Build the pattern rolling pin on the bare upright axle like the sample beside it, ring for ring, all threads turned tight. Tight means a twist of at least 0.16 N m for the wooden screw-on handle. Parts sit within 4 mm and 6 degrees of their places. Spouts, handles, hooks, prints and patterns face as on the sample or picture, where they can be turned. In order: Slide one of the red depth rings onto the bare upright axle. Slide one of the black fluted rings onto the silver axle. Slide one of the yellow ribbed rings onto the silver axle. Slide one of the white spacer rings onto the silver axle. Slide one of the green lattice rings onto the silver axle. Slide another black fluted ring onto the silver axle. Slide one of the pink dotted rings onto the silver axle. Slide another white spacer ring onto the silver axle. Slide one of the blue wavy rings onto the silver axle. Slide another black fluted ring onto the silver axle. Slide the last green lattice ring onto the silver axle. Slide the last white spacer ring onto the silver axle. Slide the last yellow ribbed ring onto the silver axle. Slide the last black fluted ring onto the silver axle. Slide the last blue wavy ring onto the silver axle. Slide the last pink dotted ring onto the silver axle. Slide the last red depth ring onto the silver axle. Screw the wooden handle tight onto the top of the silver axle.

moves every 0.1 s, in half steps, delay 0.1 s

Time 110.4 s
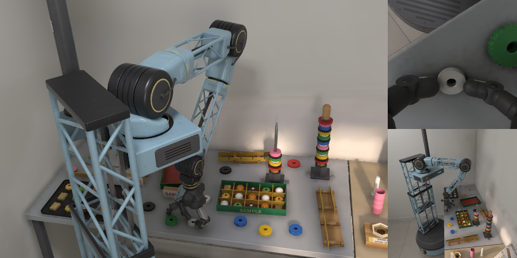C531 R481809591499600501432498573029t500472658i530609669m500524660r470609669e521644641

R521460512t500505499i500498501m500494498r500496503
R521464512t500505498i500496502m500493497r500494504
R516476509498502499500t500506498i500494503m500492497r500493504
R508488506i500493504r500493504
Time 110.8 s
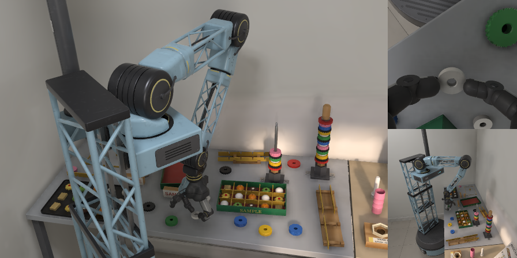C531 R485802594498600501432498574028t500472658i530606671m500524660r470604672e522634640

Ri500492504r500494503
Ri500493503m500491496r500494503
hold
hold
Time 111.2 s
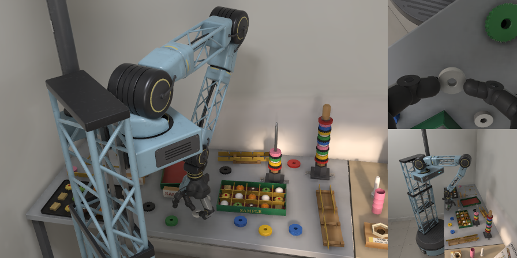C531 R485801594499600501433499574028t500473658i530597675m500524661r470597675e522632640

R505492503
R514480508500502500500
R529464518500504500500
R542450528500506500500
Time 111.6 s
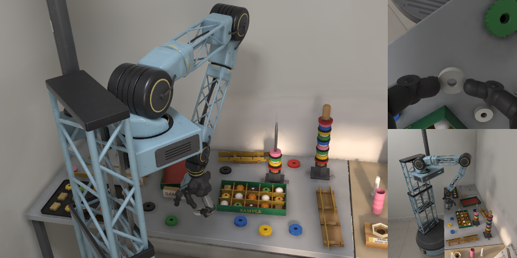C531 R487798596499600501434499575028t500473658i530595676m500524660r470595676e522629640

R554438536500508500500e524404467
R561430539500510500500
R567430542500512500500
R566432543498514499500
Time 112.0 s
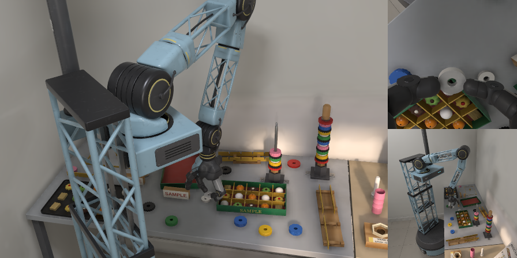C531 R500784604499600501439499579028t500473658i530595676m500524660r470595676e527609633

R568432544498514499500
R568434544500514500500
R570436545500514500500
R570436545498514499500
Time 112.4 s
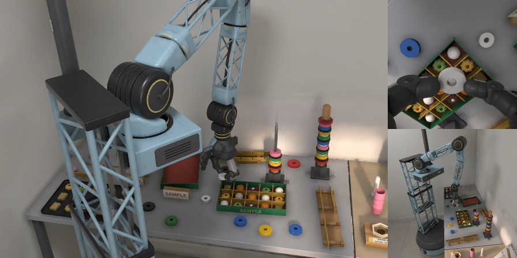C531 R514770613499600501447499585028t500473658i530595676m500524660r470595676e527588624

R570436545498514499500
R571438546500516500500
R574440545500516500500
R573442547500514500500
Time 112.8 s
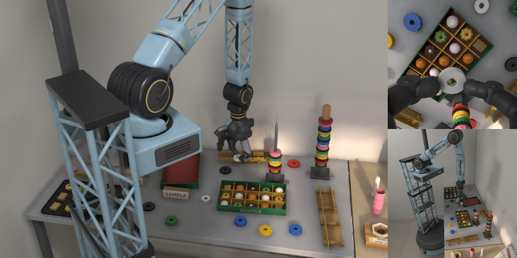C531 R528758622500600500456500590028t500473658i530595676m500524660r470595676e524573616

R572444549500514500500
R575446548500514500500
R579448547500512500500e484478492
R579450547500512500500e485486500
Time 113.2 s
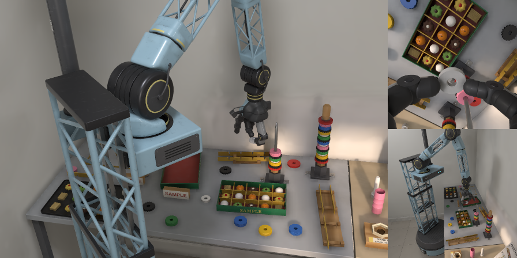C531 R546744634499600500467500594028t500473658i530595676m500524660r470595676e522564610

R578454551501510498500e494492499
R579460549499510497500
R576470546500508500500
R567478542500506500500
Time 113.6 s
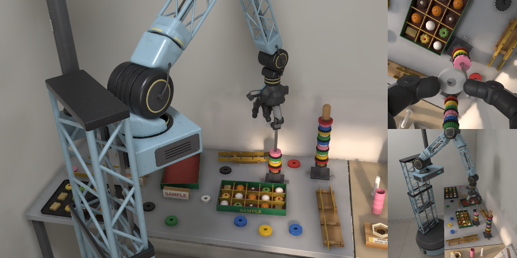C531 R564734645500600500475500597028t500473658i530595676m500524660r470595676e520563611

R548488529501504498500
R527496517501502498500
R512500508
hold
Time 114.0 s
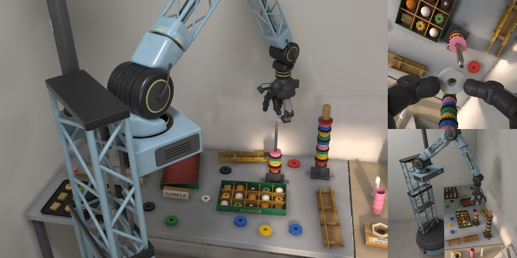C531 R573732650500600500477500597028t500473658i530595676m500524660r470595676e523566611

hold
hold
R490504507501500498500
R482512511503500497500
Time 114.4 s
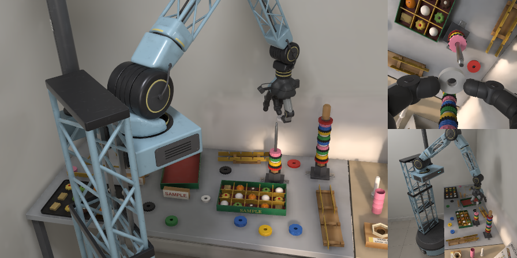C531 R573732651500600500477500597028t500473658i530595676m500524660r470595676e523566612

R479520512504500495500
R482524510
R490526507502500496500
R497528501
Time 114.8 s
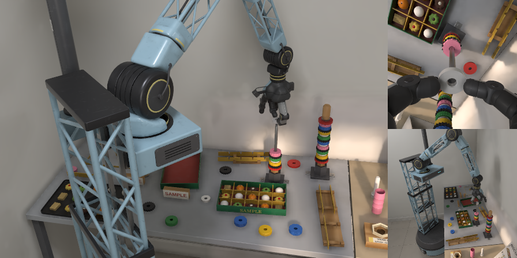C531 R569737653503600502477499597028t500473658i530595676m500524660r470595676e522567614

R499528497
R501528498
R500534500503500493500
R497540501505500480500
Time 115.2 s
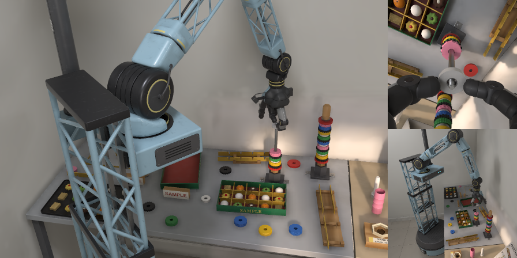C531 R569743653504600503478498597028t500473658i530595676m500524660r470595676e523571616

R494542499507500470500
R491542500508500464500
R494544499509500462500
R496544500509500462500
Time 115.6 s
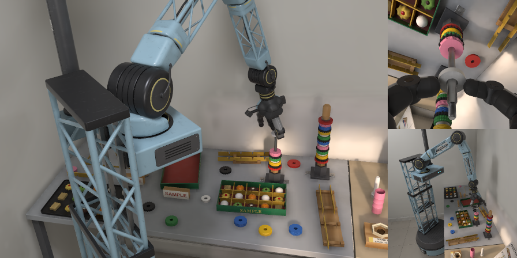C531 R568752653525596508478498597028t500473658i530595676m500524660r470595676e515577626

R494544499508500464500
R494546499506498468500e427574568
R498554499e460572548
R501560498502500492500e488566532
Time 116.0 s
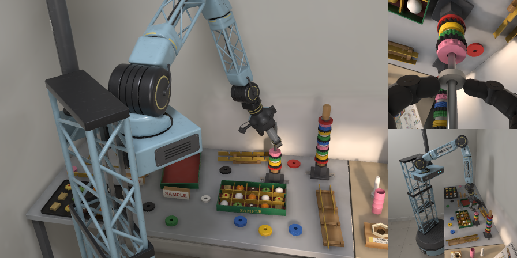C531 R568762653547588513477498597028t500473658i530595676m500524660r470595676e500590641

R501548498
R498530499t500504499i500499501m500493497
R497512501t500501500i500499500m500498499
R500502500t500499500i500500499m500501500
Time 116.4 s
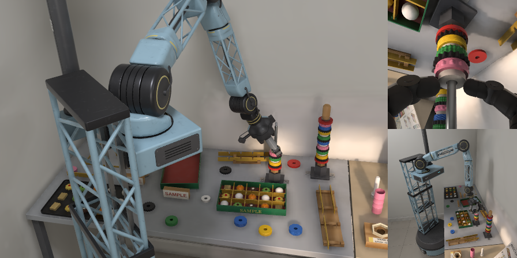C531 R568771653548587513477498597028t500472658i530595676m500524660r470595676e499601646

R500498500i500501500
R499496502t500499500i500501500m500502500
Rt500498500m500502500
Rt500496500m500504500
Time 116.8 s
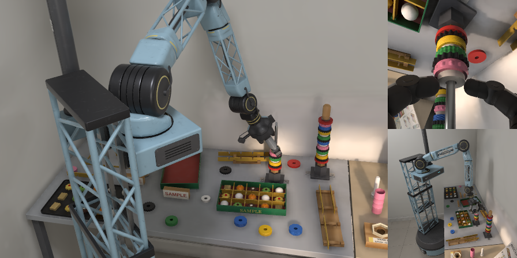C531 R568771653548586513477498597031t500471659i530596676m500525660r470595676e498601646

Rt500493499i500509495m500506500r500510495
Ri500517491r500517491
Rt500498500i500517490m500503500r500522486
Ri500516490r500518487
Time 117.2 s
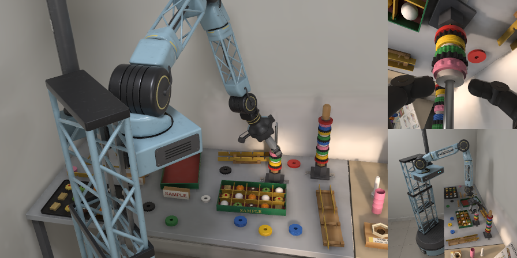C531 R568771653548586513477498597042t500466658i530607670m500531660r470607670e498601646

R495494497i500514490r500512491
R486488496t500501500i500510492r500508494
R477478494498502499500i500505495
R468472492i500503497r500502498
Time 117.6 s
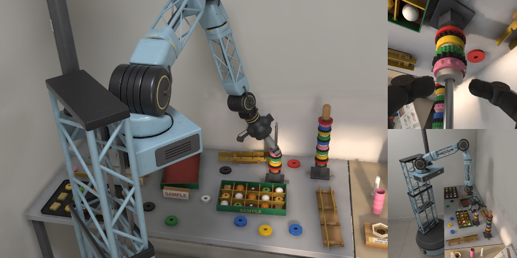C531 R566769653549586513477498597042t500466658i530621660m500531661r470623658e497599646

R471474496i500503497
R483484494497500501500i500503497
R493494497i500503497r500503497
Ri500503497
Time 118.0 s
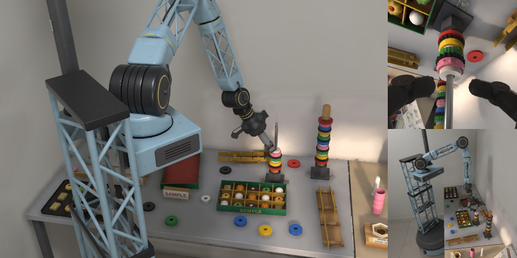C531 R561764652549587512477500597041t500466658i530619662m500531661r470622659e491595646

Ri500503497
Ri500503497
Ri500505496
Rt500494507m500507506
Rt500478517i500505496m500525517
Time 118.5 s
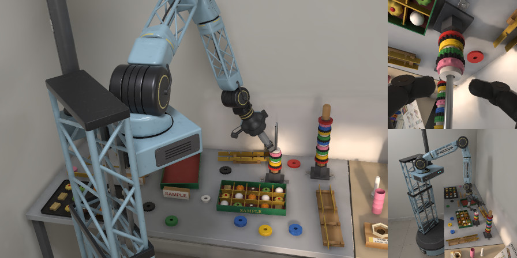C531 R561764652548587511477500597041t500466658i530617663m500531661r470622659e490594646

Rt500460520i500505495m500546518
Rt500450511i500503497m500550510
Rt500462503i500503497
Rt500478498i500505496m500516498
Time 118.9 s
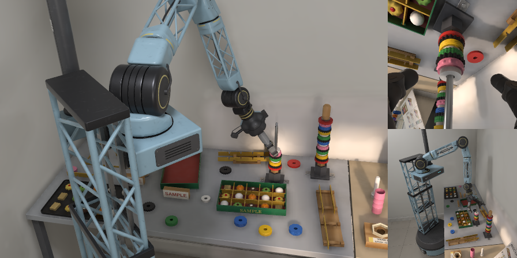C531 R561764652548587511477500597120t500431679i530621660m500575680r470622659e490594646

Rt500490498
Ri500503497
R498498499t500500499m500498500r500502498
R490496493t500505499m500494500
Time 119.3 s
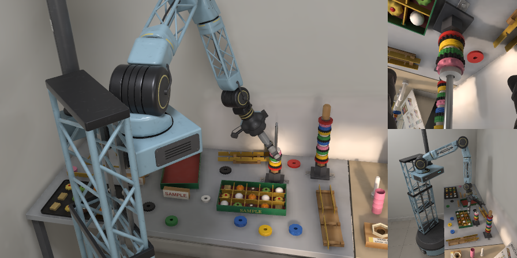C531 R561764652548587511477500597152t500408676i530625657m500591678r470622659e490594646

R481494485t500508499m500491500
R468492463499504502500t500509500m500490500r500503497
R462492443500508504500t500510500m500490500
R468500421500512509500t500509500m500490500
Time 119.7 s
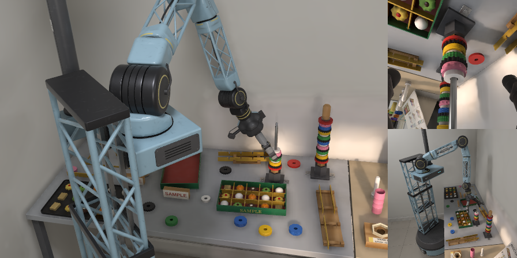C531 R557763648548587510478500598142t500416676i530625657m500581678r470621660e489592646

R482508404498518514500t500508500m500489500
R499514401496522518500t500506500m500489500
R512520402498524519500t500506500m500489500
R519524410500524520500t500507500m500489500
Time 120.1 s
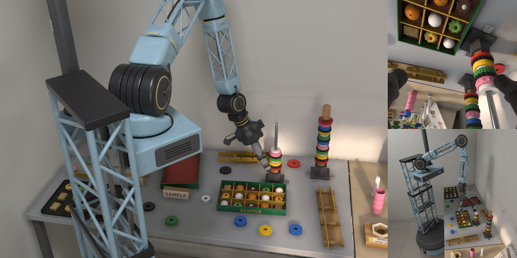C531 R552764628541591504491500600119t500426676i530625656m500568678r470621660e501588640

R528526420500524520500t500508500m500489500
R532526426500524520500t500508499m500488500
R532526431502522519500t500508499m500488500e602510426
R534526432502522519500t500509500m500488500e596512425
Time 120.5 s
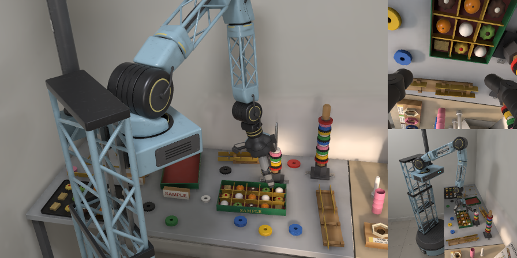C531 R557770611528596498509500600098t500433676i530625656m500555678r470621660e525589626

R535530433502522519500t500509500m500495500e593518422
R538532436505522518500t500510500m500495500e593522413
R539534434506520516500t500510500m500497500e593524402
R540536437504520515500t500509500e589528398
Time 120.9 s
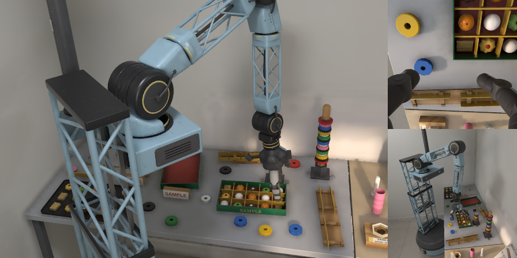C531 R564777596515599496525500597079t500443676i530625656m500545678r470621660e545593610

R540538437505520513500t500510500e582532393
R538542441505516513500t500502500i500498501m500495499r500503497e577540390
R537544442506514511500t500504499i500493506m500490498r500500499e569540389
R529538452505512509500t500502500i500501500m500501500r500504496
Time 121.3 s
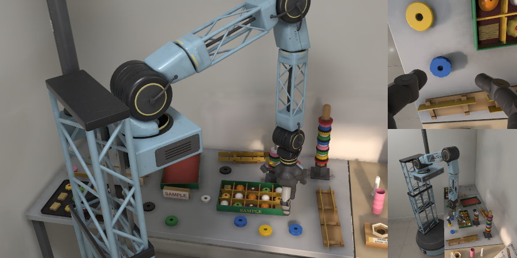C531 R573785583504600498539500592066t500453676i530624657m500542678r470621661e562600588

R516528470t500503500m500503501r500505496
R508514488502502501500r500505496
R502504496m500502500r500505496
R501500498
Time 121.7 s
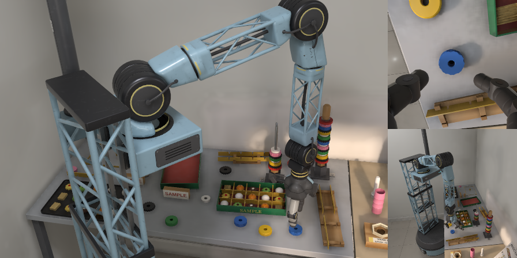C531 R577792576500600500544500590063t500455676i530624657m500541678r470622659e570607574

Rr500502498
hold
R499506502t500501500m500499500r500502498
R500514500t500504499i500498502m500494499r500501499
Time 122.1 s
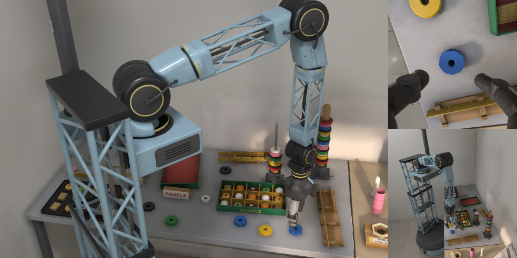C531 R577792575500600500544500590063t500455676i530625657m500542678r470623659e570607574

R502530501t500502500i500501500m500498500r500502498
R502546501t500502500i500499500m500498500
R500552500i500500499m500501500r500504496
R500550500r500503497
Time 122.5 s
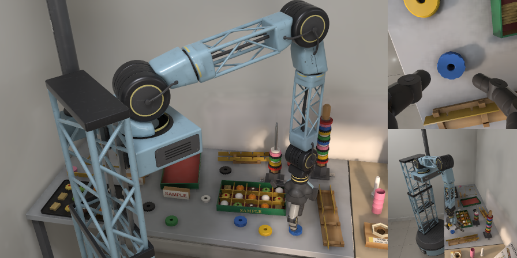C531 R577798576500600500544500590058t500457676i530625657m500539678r470622660e572613575

R500538500t500503500m500497500
R502524501t500505500m500496500
R499512502
Rt500505500m500496500
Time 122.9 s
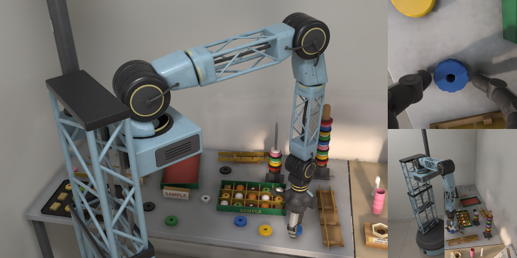C531 R577807575500600500544500590054t500460676i530619662m500537678r470621660e573622576

Rt500505500m500496500
Rt500505500m500496500
Rt500505500m500496500
R500502500t500502500m500498500r500503497
Rt500504499i500503498m500493499r500501499
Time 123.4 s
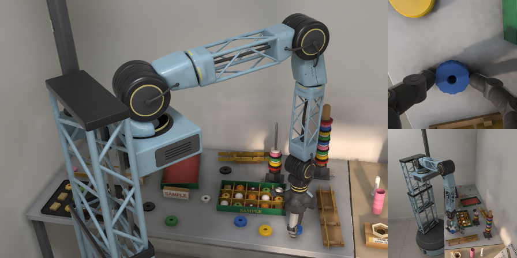C531 R577807576500600500544500590046t500464676i530619662m500533678r470621660e573622576

R500496500t500507498i500498501m500488497r500497503
R499488502i500494504r500493505
R499474506t500509498i500492506m500488497r500492506
R499458513t500508498i500492506r500492506
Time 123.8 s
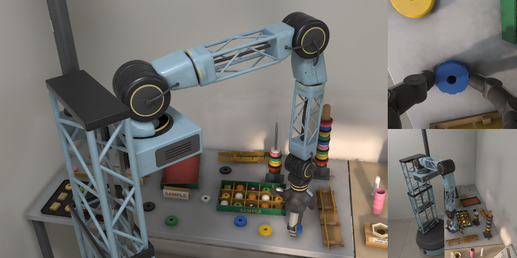C531 R577805576500600500544500590044t500465676i530616664m500532678r470615665e572621576

R498458514i500492505m500488497r500492505
R500468513i500492505r500493504
R499484506i500492505r500496502
R501494503i500492505r500494503
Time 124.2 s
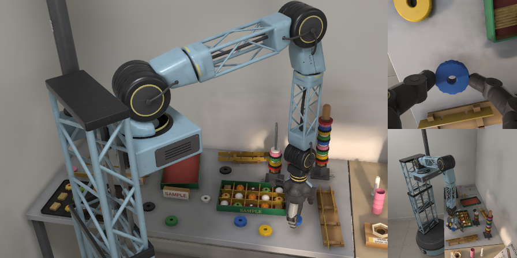C531 R577797579500600500544500590043t500465676i530606670m500532678r470606671e571613578

Ri500493504r500493504
hold
Rr500495503
R501492503
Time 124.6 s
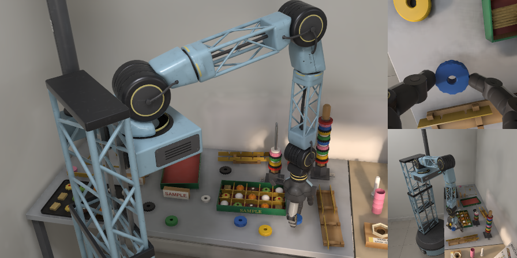C531 R577797579500600500544500590043t500465676i530599675m500532678r470599675e570612578

R500482509500502500500i500498501
R498462523
R498442539
R496424551
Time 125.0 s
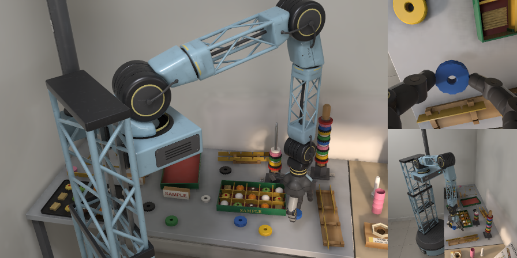C531 R577791583500600500545500589043t500465676i530598676m500532678r470597676e569608579

R497416560
R496412566500502500500
R494414570
R495416573
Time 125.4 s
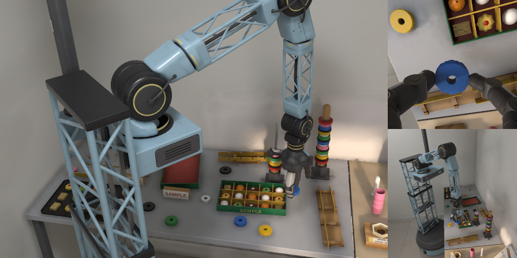C531 R576773596501600500545499589043t500465676i530597676m500532678r470597676e561592584

R495418573499502502500
R494418574
R494420576
R493422578
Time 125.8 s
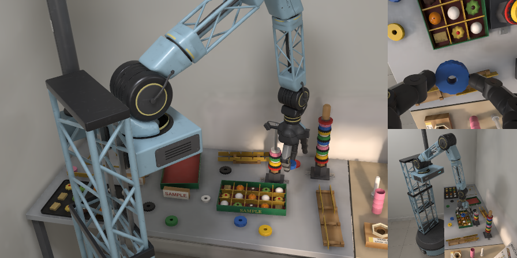C531 R575755612500600500546500589043t500465676i530597676m500532678r470597676e550577589

R493424578500502500500
R492428580
R490430584
R490438584
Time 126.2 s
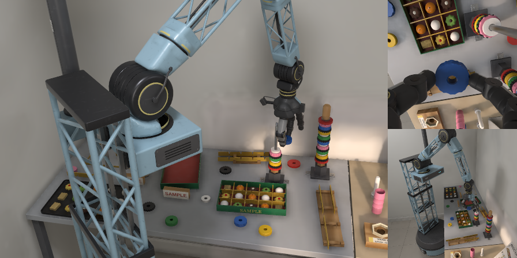C531 R573738629500600500547500588043t500465676i530597676m500532678r470597676e539566593

R487448580
R490466564
R493482543
R496492522502502501500
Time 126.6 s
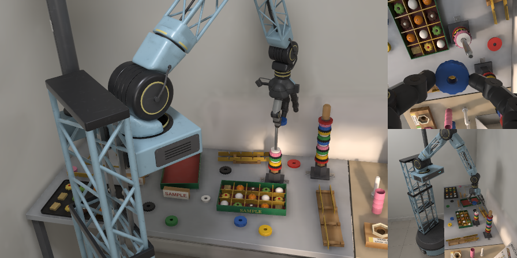C531 R571729645500600500547500588043t500465676i530597676m500532678r470597676e531561598

R499498506
hold
hold
R499500502
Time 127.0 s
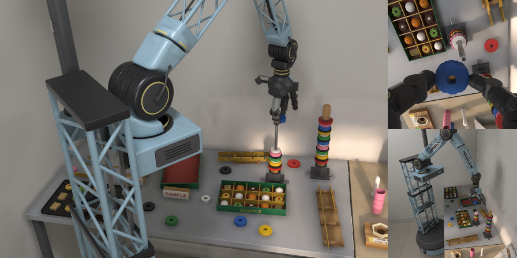C531 R571728647500600500548500588043t500465676i530597676m500532678r470597676e530561599

R498504510
R496508518500498500500
R493516525
R492524527500498500500
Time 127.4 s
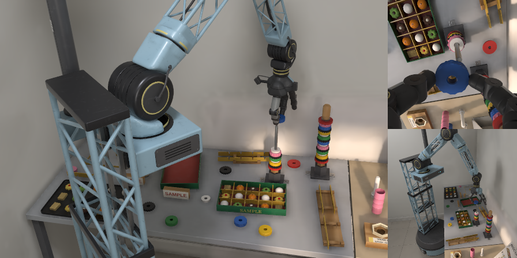C531 R570729650500600500547500588043t500465676i530597676m500532678r470597676e530562600

R493526519500498500500
R498524508
R500526500
R500526500
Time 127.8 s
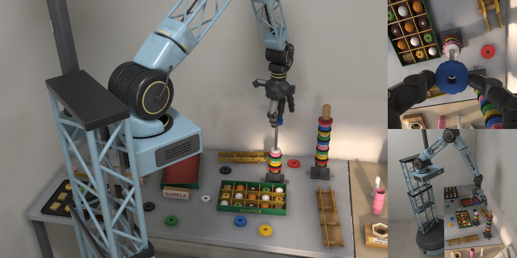C531 R569735653500600500546500589043t500465676i530597676m500532678r470597676e531567605

R500528500
R500532500499500497500
R497534501494500489500
R495536502490500478500e442522574
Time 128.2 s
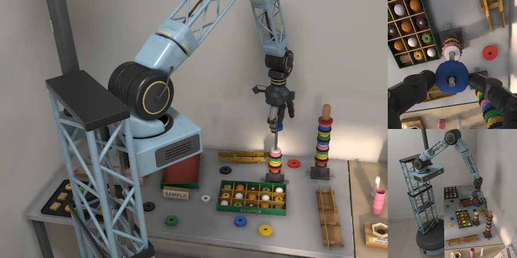C531 R569742653501600499546500589043t500465676i530597676m500532678r470597676e532572607

R491534505487500472500e423524586
R494530504487500472500
R495528502486498474500
R495528502486498474500e399546586
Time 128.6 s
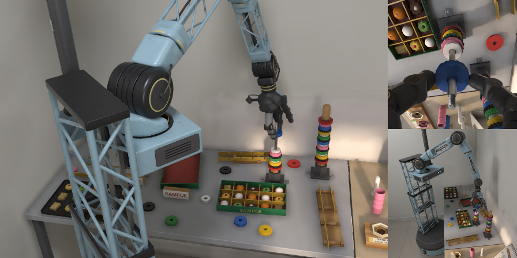C531 R568749653519598490546500589043t500465676i530597676m500532678r470597676e518577624

R494530504487500472500e399554581
R497532503485500471500e390566582
R497532503485500471500e383578578
R497540503488500477500e413576559
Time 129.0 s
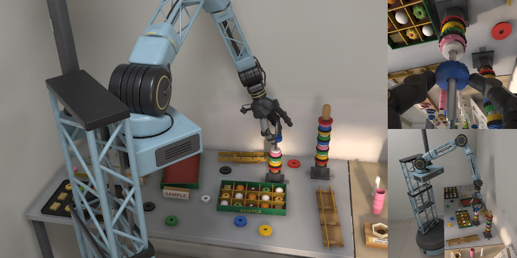C531 R568756653537591480546500589043t500465675i530597676m500532678r470597676e498588641

R497546503
R501542498
R503530499
R500516500501498498500
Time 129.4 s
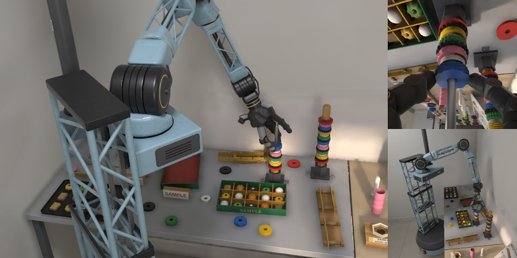C531 R568765654544587477546500589043t500466675i530597676m500532678r470597676e487601649

hold
hold
hold
hold
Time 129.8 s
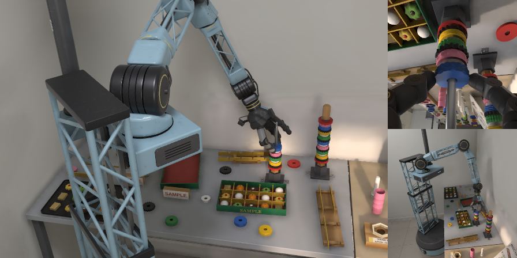C531 R568766654545587477546500589043t500466675i530597676m500532678r470597676e486604650

R498496499
R500494500
R500494500500492500500
R498498499500484500500
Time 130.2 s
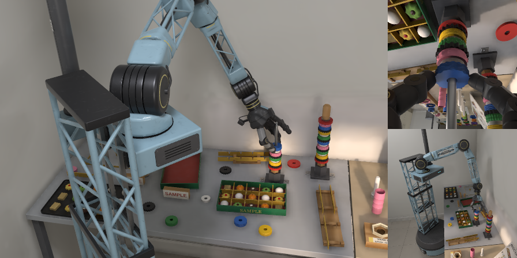C531 R568765654545587478545500589043t500466675i530597676m500532678r470597676e486603650

R498502499500486500500
R501504498
R503504499
hold
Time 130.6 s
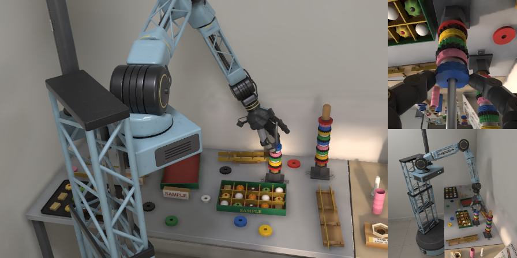C531 R568766654546587481538500593043t500466675i530597676m500532678r470597676e484603651

hold
Rt500505499m500491498
Rt500502500m500497500
Rt500499500m500501500
